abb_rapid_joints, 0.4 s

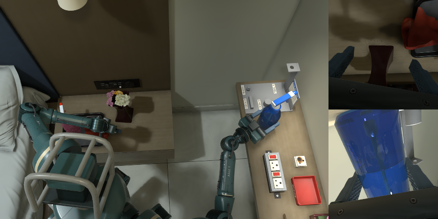R joints 57 33 -50 80 -22 -51 74, 737 -297 887, 96 -28 3, 28 96 0, 70. L joints 20 71 -63 121 29 -64 83, 340 333 525, 31 12 -94, -36 93 0, 100. Torso joints 182. Base. Camera 57 -359 2110, 31 31 -90, 65 -76 -3
T_ROB_R: MoveAbsJ [57.0,33.0,-49.6,79.8,-22.1,-50.6,74.0], vmax, fine, tool0;
T_ROB_R: g_MoveTo 69.8;
T_ROB_L: MoveAbsJ [19.8,70.6,-62.7,120.9,29.0,-63.5,82.7], vmax, fine, tool0;
T_ROB_L: g_MoveTo 99.9;
Set_torso [182.0];
Set_base [0.0,0.0,0.0];

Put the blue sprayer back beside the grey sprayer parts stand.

T_ROB_R: MoveAbsJ [56.7,33.0,-49.7,79.9,-22.4,-50.6,74.3], vmax, fine, tool0;
T_ROB_R: g_MoveTo 109.8;
T_ROB_L: MoveAbsJ [19.9,70.6,-62.7,120.9,29.0,-63.7,82.7], vmax, fine, tool0;
